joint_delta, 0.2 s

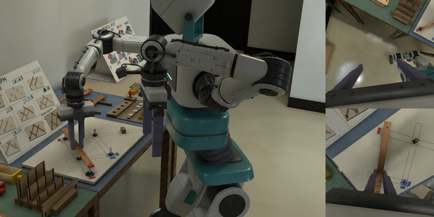R joints 92 27 -103 95 90 -77 143, 465 -103 61, 0 0 -100, -97 -25 0, 21. L joints 24 120 -2 119 126 -97 24, 282 403 321, 0 0 -100, 0 -100 0, 128. Torso joints 337. Base. Camera 530 1625 942, -20 -90 -39, -98 20 4

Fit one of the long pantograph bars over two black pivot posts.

R499500500500499501500479 B500500500
